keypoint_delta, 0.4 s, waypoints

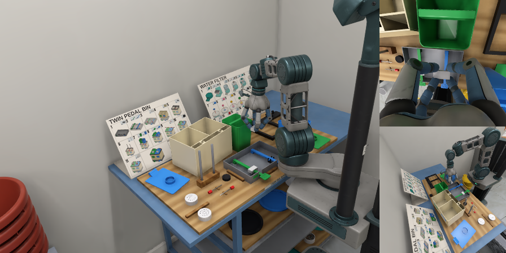R 236 746 1331, -8 100 -4, 99 8 -7, 30, tips 0 -25 156, 25 0 156, 0 25 156, -25 0 156. Base. Camera 926, -5 48 88, 100 10 0

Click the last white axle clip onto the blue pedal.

R552573453509498491480498495t500521489i469500482m500467481r533500481 B500500500
